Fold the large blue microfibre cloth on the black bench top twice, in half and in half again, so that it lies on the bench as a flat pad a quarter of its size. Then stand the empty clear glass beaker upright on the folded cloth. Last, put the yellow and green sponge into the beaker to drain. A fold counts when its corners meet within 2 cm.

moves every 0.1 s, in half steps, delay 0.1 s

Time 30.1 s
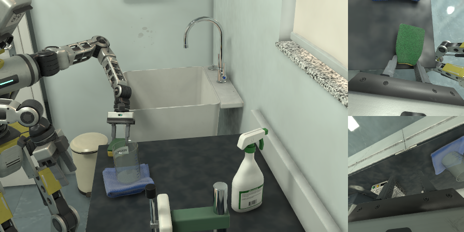C526 R420657480534594498507500600060e330594477 L436700600494583444401500511043e407621687

L502420504525516481500
L506406502531518477500
L510406488535520475500
L511414472537522475500
L514422453537524475500
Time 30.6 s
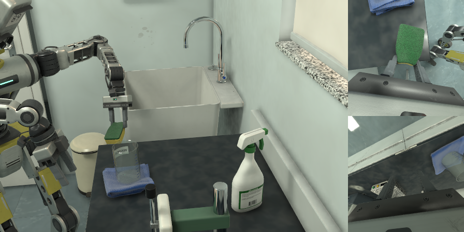C526 R420657480534594498507500600060e330594477 L437678599505595468405514529043e413619683

L516426443537524473500
L516430435537522473500e592452383
L518434431537522475500
L520434429537522475500
L520436427537522475500
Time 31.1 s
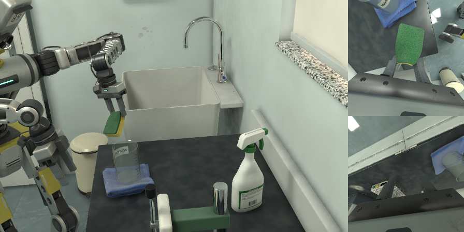C526 R420657480534594498507500600060e330594477 L442658583525597499419522554043e435607652

L519438425535524473500
L517444425535524473500e502424372
L517454423537522475500e482410375
L519462419537522473500e464412373
L521474415535524473500e452430374
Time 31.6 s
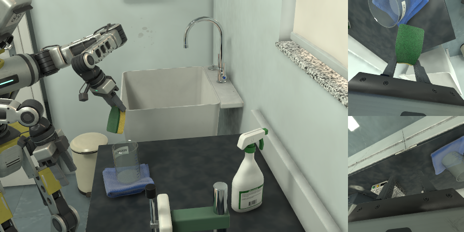C526 R420657480534594498507500600060e330594477 L447643563550584523437516576043e434587617

L523484413535524473500e450460378
L521496413535524475500e454494381
L519508417533522477500
L514536439523516483500
L507562468512510492500
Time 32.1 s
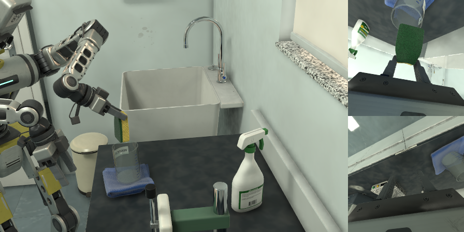C526 R420657480534594498507500600060e330594477 L452641541572560534457502590043e423586588

L504576488504504496500
L500576496
L498572500500502500500
L498562500
L500538500
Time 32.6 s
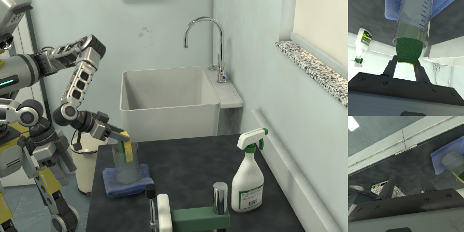C526 R420657480534594498507500600060e330594477 L453660538575557534459500591043e423596582

L500514500500500502529
hold
hold
hold
hold
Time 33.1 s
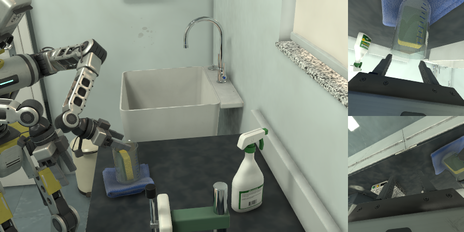C526 R420657480534594498507500600060e330594477 L453664538575557533459500591072e424597582

hold
hold
L496478498500500500503
L490452496500500500507
L478432491
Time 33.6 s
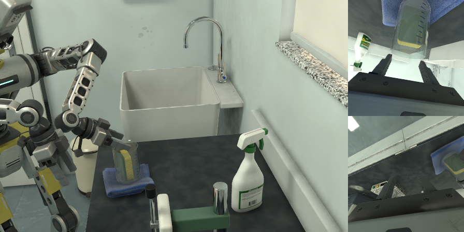C526 R420657480534594498507500600060e330594477 L452660538575557533459500591079e423595582

L463424483500500500507
L451422476
L445426474500500500504e453448482
L449440478e453452482
L461454483e459464485
